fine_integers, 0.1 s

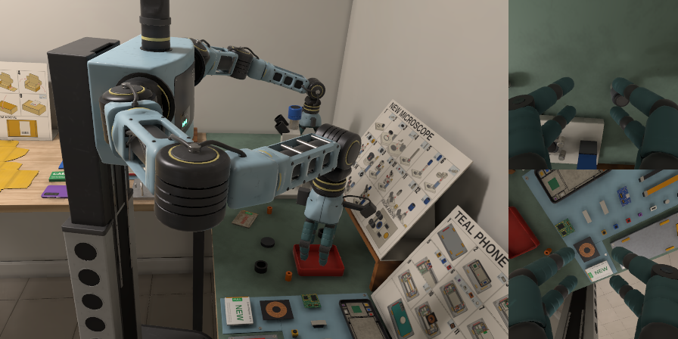R 437 -234 1021, -1 0 -100, -25 -97 1, 38, tips 19 -27 131, 19 27 131, -19 27 131, -19 -27 131. L 458 582 891, -1 -1 -100, 96 26 -1, 40, tips 19 28 131, 19 -28 131, -19 -28 131, -19 28 131. Base. Camera 330 -915 1530, -4 89 -46, 99 8 7
43708,-23380,102134,31112,-3993,-176,3816,1858,-2718,13093,1857,2718,13115,-1857,2715,13088,-1857,-2684,13135,45846,58177,89121,19072,24953,-163,3989,1875,2787,13105,1857,-2823,13113,-1857,-2827,13095,-1857,2816,13069,0,0,0

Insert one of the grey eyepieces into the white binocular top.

43478,-23605,102196,31140,-3994,-132,3762,1858,-2718,13091,1857,2721,13110,-1857,2704,13086,-1857,-2682,13138,45654,58056,89367,19062,24957,-86,4006,1841,2825,13037,1857,-2818,13119,-1857,-2860,13086,-1857,2810,13074,2242,1542,-537
